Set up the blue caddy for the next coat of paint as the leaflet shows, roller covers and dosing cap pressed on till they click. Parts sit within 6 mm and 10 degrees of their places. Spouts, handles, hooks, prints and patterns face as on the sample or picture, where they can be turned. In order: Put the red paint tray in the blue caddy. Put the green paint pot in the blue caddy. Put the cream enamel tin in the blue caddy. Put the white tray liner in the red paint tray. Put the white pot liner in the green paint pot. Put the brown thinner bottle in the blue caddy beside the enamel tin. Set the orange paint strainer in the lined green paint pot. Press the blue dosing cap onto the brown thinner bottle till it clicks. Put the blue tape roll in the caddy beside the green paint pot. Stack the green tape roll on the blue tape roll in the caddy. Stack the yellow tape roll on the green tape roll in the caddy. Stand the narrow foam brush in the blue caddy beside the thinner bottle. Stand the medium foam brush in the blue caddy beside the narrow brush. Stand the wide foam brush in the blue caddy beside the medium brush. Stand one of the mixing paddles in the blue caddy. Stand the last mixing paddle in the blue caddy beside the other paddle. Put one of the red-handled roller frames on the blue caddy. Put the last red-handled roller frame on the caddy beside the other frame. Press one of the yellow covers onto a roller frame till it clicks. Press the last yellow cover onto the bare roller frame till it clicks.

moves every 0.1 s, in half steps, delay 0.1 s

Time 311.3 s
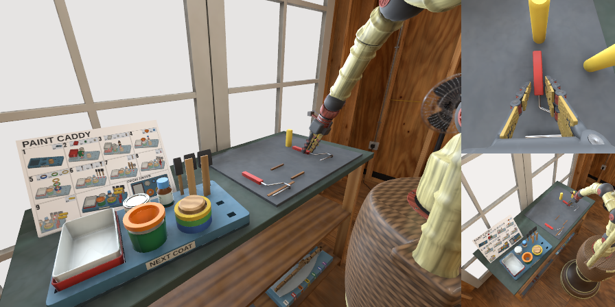C522 R597599501478591535585500553034e613460404

hold
hold
hold
R499500496
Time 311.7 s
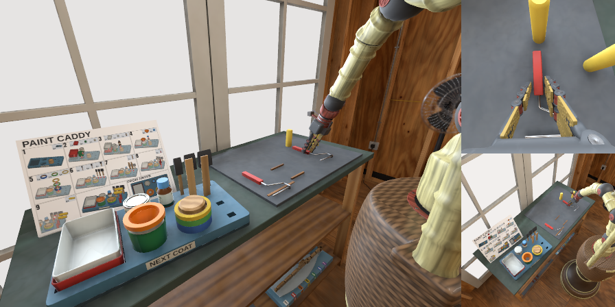C522 R597599501479591535585499553028e613460404

hold
hold
hold
hold
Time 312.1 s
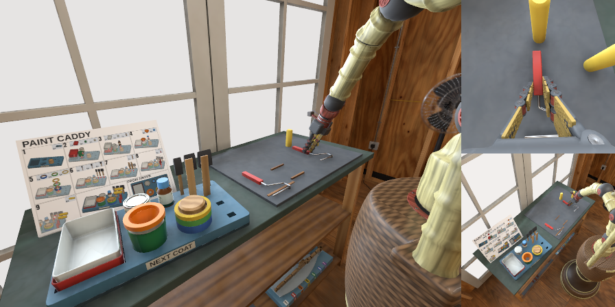C522 R597600501479591535585499553021e613460404

hold
hold
R499482496
R496466493500496498500
R484446481499488494500
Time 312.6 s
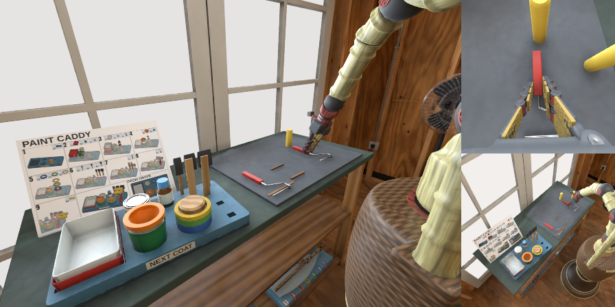C522 R596598500478591535585500553021e613458403

R470440463498480490500
R457442447497472484500
R449448441496464482500
R447452439498462478500
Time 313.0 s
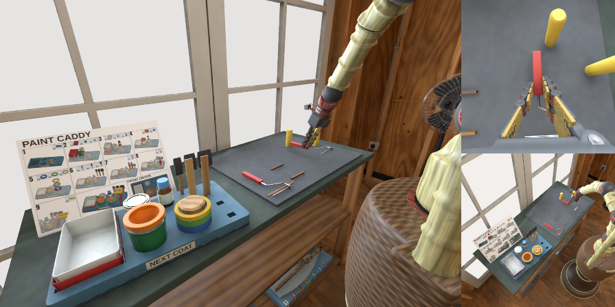C522 R590588493481593531576494565021e608448396

R449454441498462478500
R449454441498462478500
R449454441498462478500
R449458441499462476500
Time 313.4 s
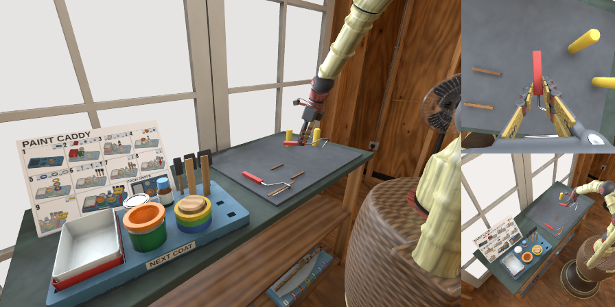C522 R581580483487596526557486581021e604441390

R452462442499462476500
R452466444501464475500
R454470446501464475500
R454476444503464475500
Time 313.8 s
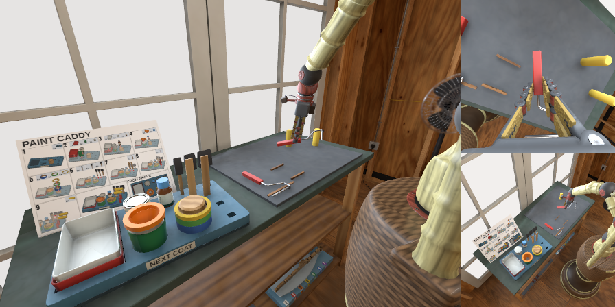C522 R570572471499597524528477593021e596434379

R456478446503464475500
R456482446503464475500
R457482447503464475500
R457486447505464476500
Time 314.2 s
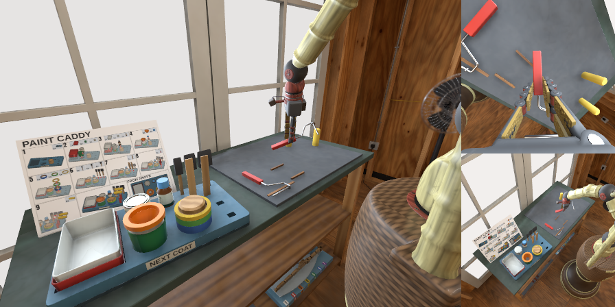C522 R562569461508596527503473596021e592432373

R457488447507464476500
R459492447507464476500
R457494449507464476500
R457496449508464478500
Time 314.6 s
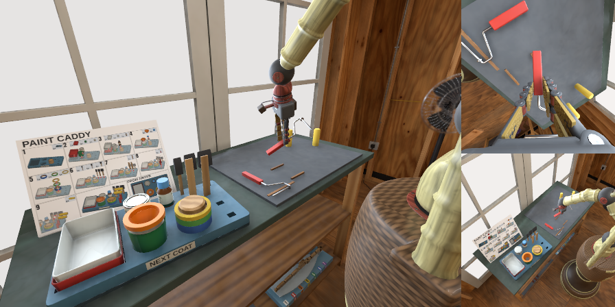C522 R552567450518592536471470591021e586432364

R457496449508464480500
R459496449510464480500
R459496449510464480500
R460496451512464479500
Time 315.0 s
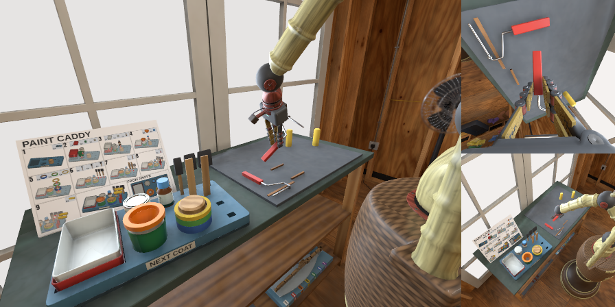C522 R543567440521586547445471578021e583433357

R460498451513462481500
R460498451513462483500
R460498451513462483500
R460498451513462483500
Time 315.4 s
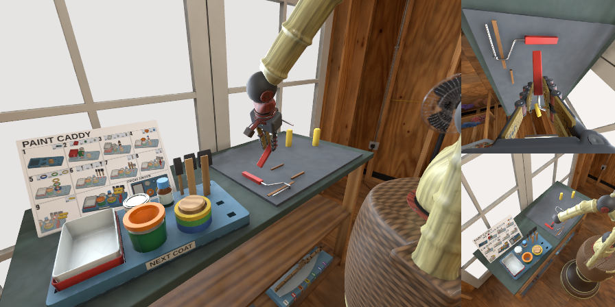C522 R534567431518578559423474558021e580435351

R458498451513462485500
R458500451514462487500
R457500449514462487500
R457500449514460489500
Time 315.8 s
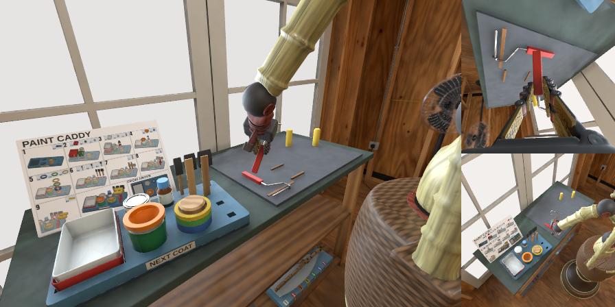C522 R525567421510570570408479533021e578437345

R455500448514460489500
R455502448515460491500
R454502446515458493500
R452502444513458495500
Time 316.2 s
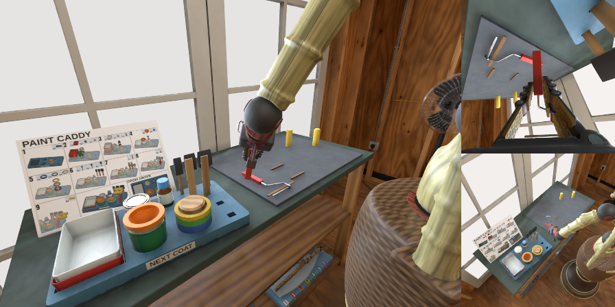C522 R516568411494563578401484505021e578439340

R452504442511458496500
R449504441511458496500
R449506439512458498500
R447504439510458500500e501514485
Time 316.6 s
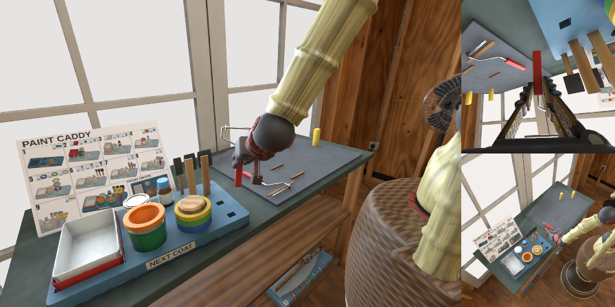C522 R507569401476557579403488479021e579442337

R450504443507460503500e500510490
R460502453505466503500
R470500463503476504500
R483498477502486502500
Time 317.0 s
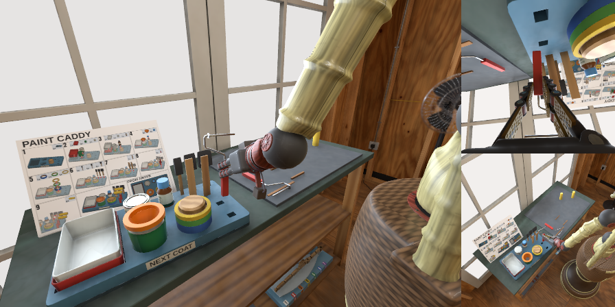C522 R496571390454552572413490451021e580444334

R491498487500492502500
R499498496500496500500
hold
hold
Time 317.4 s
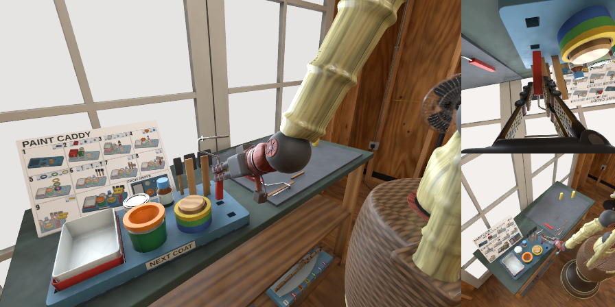C522 R493571387450551570416489447021e580445334

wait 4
R504496499
R506496501
hold
R504496499
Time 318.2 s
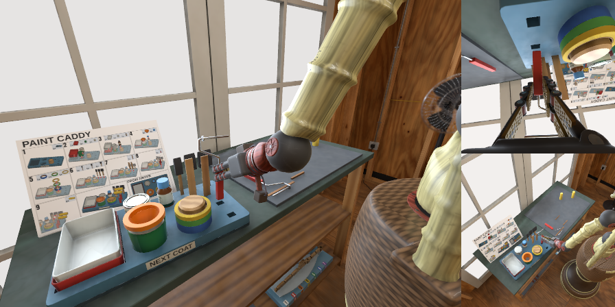C522 R494571388450551570416490447021e581445334

hold
hold
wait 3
R504498497
R503504495
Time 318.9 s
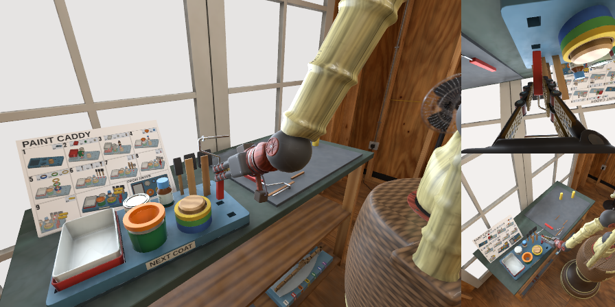C522 R494571388450551570416490447021e580445334

R503508495
R503508495
R503506495498500500500
R504506497
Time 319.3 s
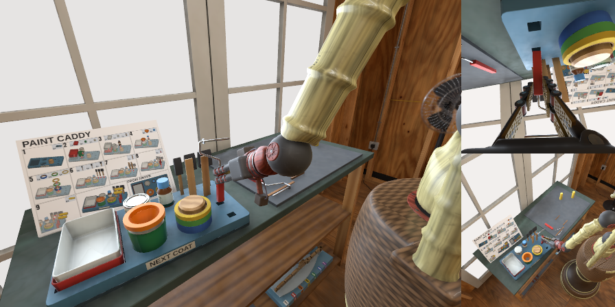C522 R494574387450552569416490447021e579446334

R500504500
R498502502
R499500504
R501500504
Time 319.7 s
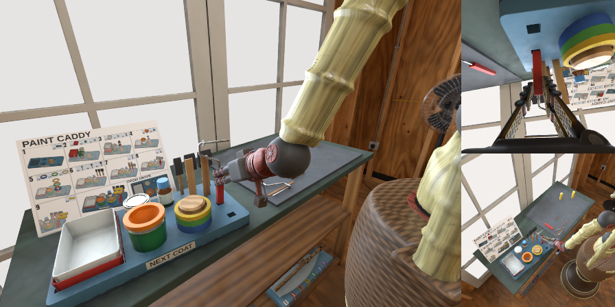C522 R493575387450552569416489447021e578447334

R503500504
R503500504
R503500504
R501498504
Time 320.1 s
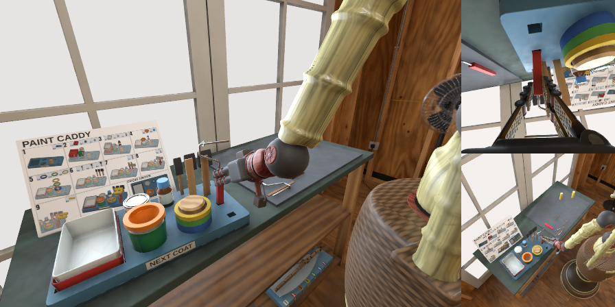C522 R494576388450553569416489447021e578447334

R501498504
R500500502506500501500
R499500496512500500500
R498500492514502499500
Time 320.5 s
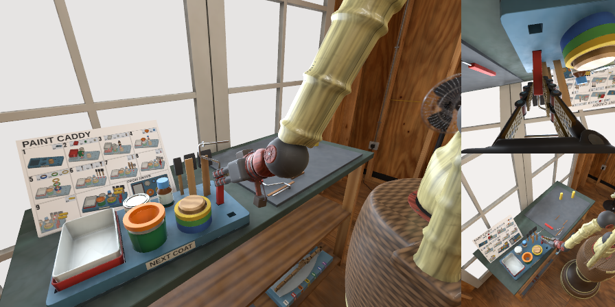C522 R493576388450552569416490447021e578447335

R500500490516502499500
R500500490515500501500
R502500489515500501500
R502502489512500500500
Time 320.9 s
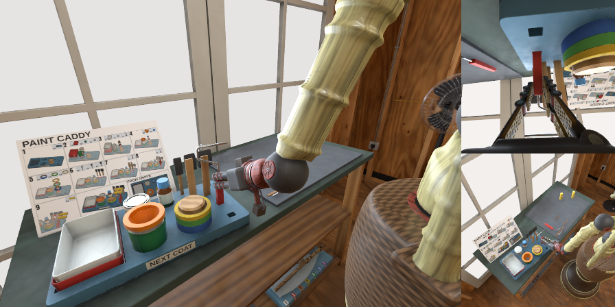C522 R493577386451545575415496447021e573451332

R502504489510500498500
R502506491506500499500
R503506493
R503506495
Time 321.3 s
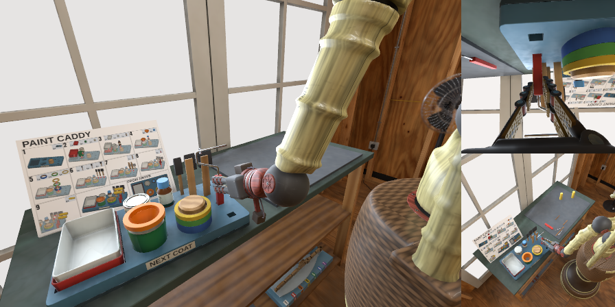C522 R493579385452542577415500447021e570454331

R504508497
R504510497
R504510497
R504508497
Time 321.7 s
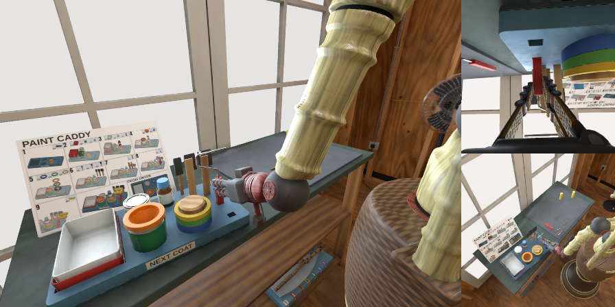C522 R493581385451541577415500447021e568456331

R504508497
R504506497
R504506497
R504504497
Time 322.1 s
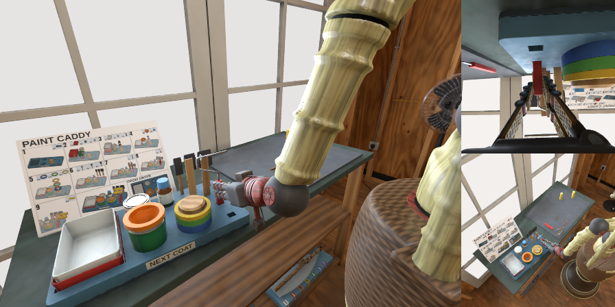C522 R493583385451541577415500447021e567458331

hold
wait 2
R502496500500500500500
hold
hold
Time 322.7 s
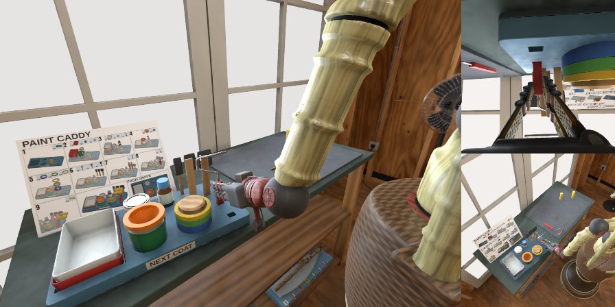C522 R493583384451540577415500447021e567458330

hold
R504496499500500502510
hold
hold
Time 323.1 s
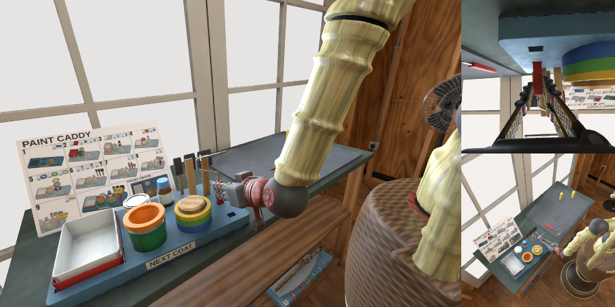C522 R493583385451540577415500447021e567458330

R502496498
hold
hold
hold
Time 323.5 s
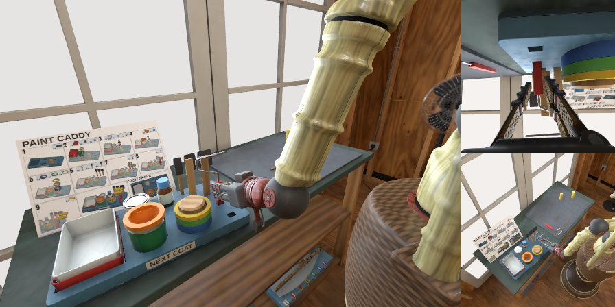C522 R493583384451540577415500447031e567458330

hold
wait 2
R510494488498500498500
R520490476
R532476455
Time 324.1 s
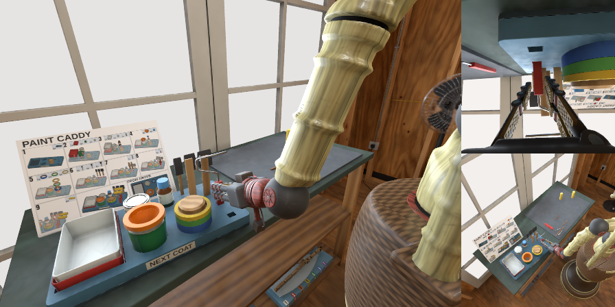C522 R494583383452541577415500447031e568457329

R538460443
R533442449
R522432467
R510440488
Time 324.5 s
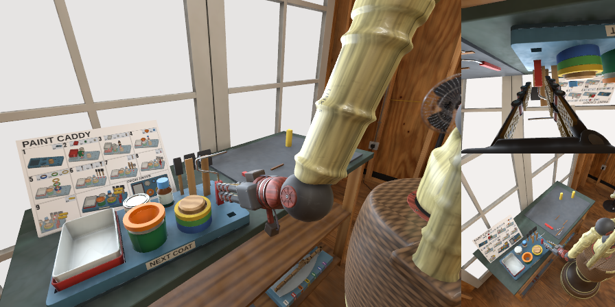C522 R500575374451541577416500446031e577449325

R504456497
hold
R502490498
hold
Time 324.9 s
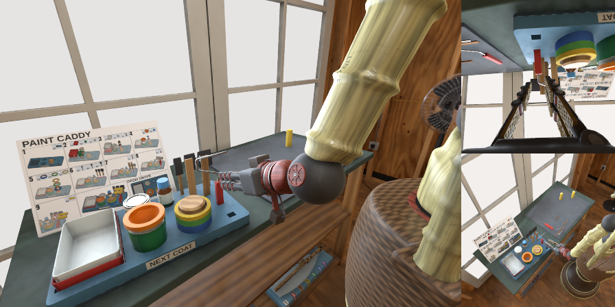C522 R500568373451542577415500447031e580445326

hold
hold
B500498501
R502496500 B502491505
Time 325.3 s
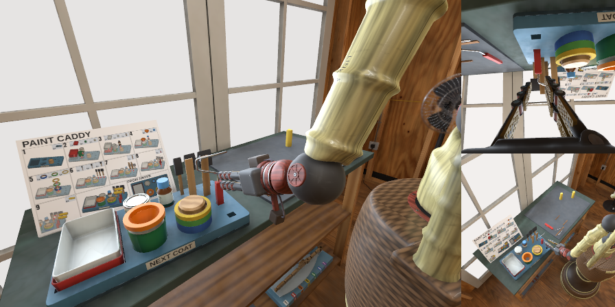C522 R500568373451541577415500447031e581445326

B504482510
B506471516
B508462520
B511452525
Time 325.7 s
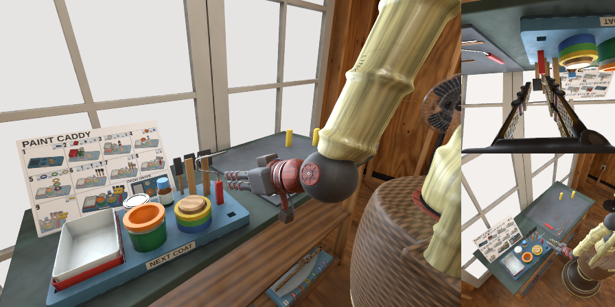C522 R508568373449541575417500444031e590445329

B513445530
B514439534
B516434536
B517430538
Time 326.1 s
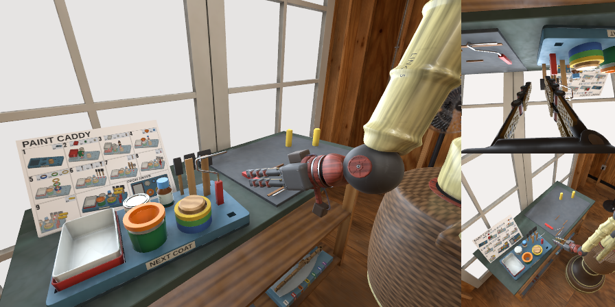C522 R525568376442541570423500436031e610445339

B517427539
B517427540
B517428539
B517430538
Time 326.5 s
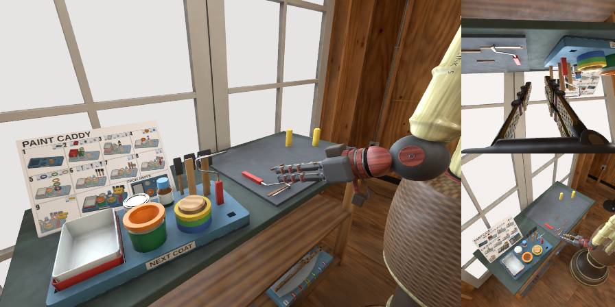C522 R542567380436541564429500429031e628445350

B515434536
B514439533
B512446529
B511453525
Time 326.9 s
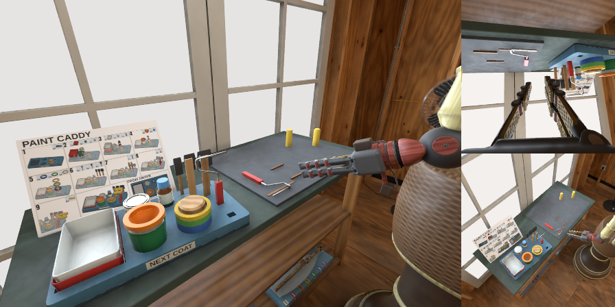C522 R562567387429541557437500422031e652445368

B509462521
B506472516
B504482510
hold
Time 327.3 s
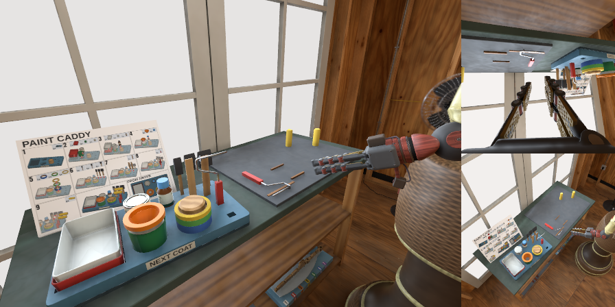C522 R569568391426541554441500419031e660446375

hold
hold
hold
hold
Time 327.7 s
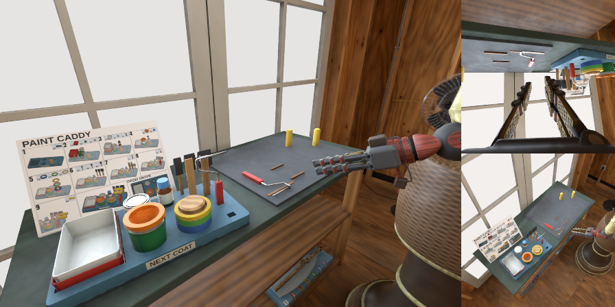C522 R569568390426541554441500419031e661445376

hold
hold
hold
hold
